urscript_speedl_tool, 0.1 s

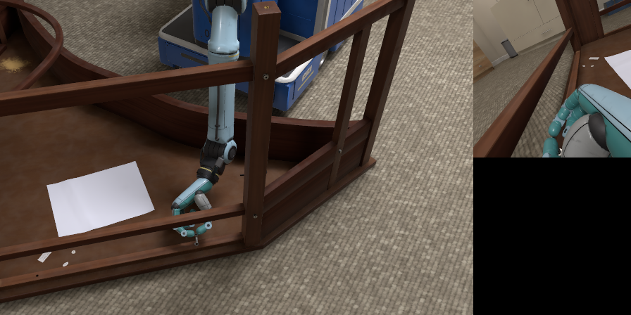R -86 1210 856, 23 53 -82, -97 5 -25, 0, tips 21 42 128, 22 65 130, 8 52 85, -12 48 76, -25 47 69. Camera 1287, 2 72 69, 100 -2 0

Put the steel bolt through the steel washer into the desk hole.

speedl(in_tool([-0.011, 0.001, 0.007, 0.00, 0.00, 0.00]), a=5)
rq_move(255)
set_thumb([0.000, 0.000, 0.000])
set_index([0.000, 0.000, 0.000])
set_middle([0.000, 0.000, 0.000])
set_ring([0.000, 0.000, 0.000])
set_little([0.000, 0.000, 0.000])
